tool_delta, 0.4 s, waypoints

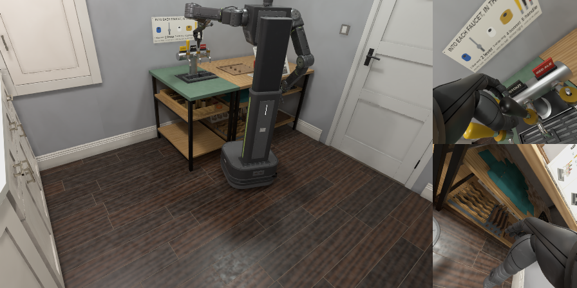R 600 855 2060, 20 98 -2, -39 10 91, 81, tips 13 -10 103, 18 89 104, 3 90 105, -10 90 102, -24 88 86. L -132 429 2278, 0 100 0, 69 0 -73, 38, tips 13 -14 105, 20 -65 105, 5 -64 105, -8 -34 55, -18 -33 49. Base. Camera 1515, 3 55 84, 100 -5 0

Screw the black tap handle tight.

R500500500499500501500t500500500i500500500m500500500r500500500l500500500 L502500501500500501489t500494500i500506500m500506500r500500500l500501501 B500500500
